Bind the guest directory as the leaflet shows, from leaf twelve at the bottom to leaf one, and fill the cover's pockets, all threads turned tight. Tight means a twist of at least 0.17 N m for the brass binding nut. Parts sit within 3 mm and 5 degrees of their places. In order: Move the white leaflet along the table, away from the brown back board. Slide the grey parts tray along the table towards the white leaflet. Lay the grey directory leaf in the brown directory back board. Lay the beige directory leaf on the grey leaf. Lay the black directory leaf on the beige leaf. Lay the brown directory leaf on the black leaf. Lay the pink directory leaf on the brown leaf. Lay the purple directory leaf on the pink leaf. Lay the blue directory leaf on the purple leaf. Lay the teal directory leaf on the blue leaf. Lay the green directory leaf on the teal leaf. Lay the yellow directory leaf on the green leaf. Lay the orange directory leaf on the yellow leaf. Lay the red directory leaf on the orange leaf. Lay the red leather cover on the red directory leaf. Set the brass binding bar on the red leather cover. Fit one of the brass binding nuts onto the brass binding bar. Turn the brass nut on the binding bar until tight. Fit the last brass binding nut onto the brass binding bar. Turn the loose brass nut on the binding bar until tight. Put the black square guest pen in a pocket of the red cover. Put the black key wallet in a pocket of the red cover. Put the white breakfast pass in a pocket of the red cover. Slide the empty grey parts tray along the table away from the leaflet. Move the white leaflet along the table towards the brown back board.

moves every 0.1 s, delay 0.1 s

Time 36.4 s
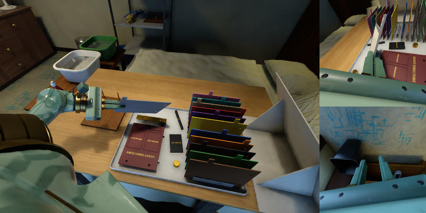C546 R580730151538591482504517598030e546609153 L466600350588537531512547413002e393591266 E539546

L477497511518485514500
L476500510518484515500
L476502509519484515500
L476503509519485515500
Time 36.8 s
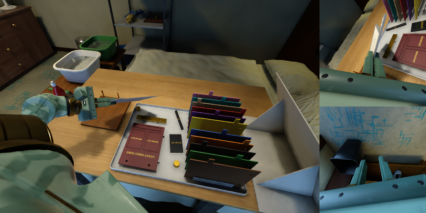C546 R580730151538591482504518598030e546609153 L455600354568541560516572432002e396593255 E539546

L476505510519485515500e538524475
L474507510519485515500
L473509509519485514500
L471513509518485514500
